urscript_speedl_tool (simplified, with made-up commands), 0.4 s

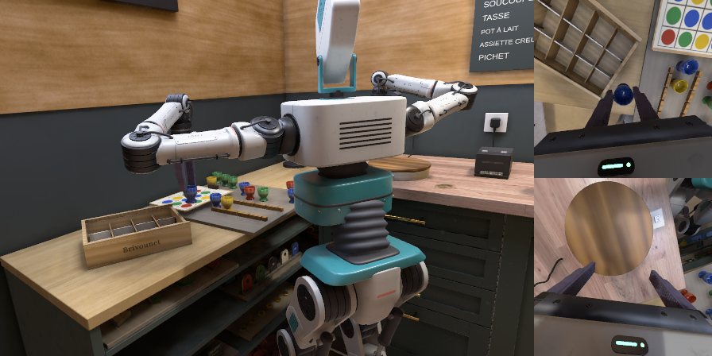R 449 244 1442, 0 100 0, -92 0 -39, 128. L -273 293 1097, 1 100 0, 31 -1 95, 47. Base. Camera 457, -1 25 97, 100 5 0

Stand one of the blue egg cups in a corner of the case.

right: speedl(in_tool([0.000, 0.000, 0.000, 0.00, 0.00, 0.00]), a=5)
right: rq_move(0)
left: speedl(in_tool([0.045, -0.172, 0.030, 0.00, 0.00, -0.06]), a=5)
left: rq_move(182)
set_base([0.000, 0.000, 0.000])
